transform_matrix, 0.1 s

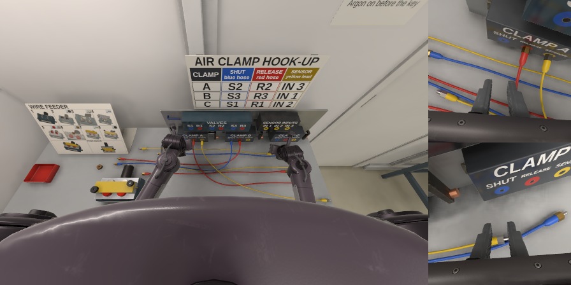R 488 -349 59, 54 -11 -83, -22 -98 -1, 22. L 462 155 116, 38 3 -93, 21 -98 5, 22. Base. Head 0 60. Camera 120 -1 778, 50 0 -87, 0 -100 0
right matrix: 0.813 -0.218 0.539 0.488 -0.186 -0.976 -0.113 -0.349 0.551 -0.008 -0.834 0.059; gripper: 0.022
left matrix: 0.903 0.209 0.375 0.462 0.214 -0.976 0.029 0.155 0.372 0.054 -0.926 0.116; gripper: 0.022
base: 0.000 0.000 0.000
head: -0.002 1.049

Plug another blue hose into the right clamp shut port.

right matrix: 0.795 -0.364 0.486 0.487 -0.315 -0.931 -0.183 -0.360 0.519 -0.007 -0.855 0.069
left matrix: 0.837 0.347 0.424 0.423 0.354 -0.933 0.065 0.181 0.418 0.096 -0.903 0.134
head: -0.004 1.046
